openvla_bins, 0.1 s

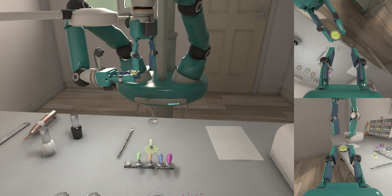R -46 -71 679, 88 4 -47, -45 37 -81, 28. L -8 -105 639, 2 91 41, 88 -21 43, 45. Camera 331, -2 -91 -41

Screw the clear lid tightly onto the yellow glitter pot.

128 128 128 128 128 128 1 133 132 125 128 93 113 120
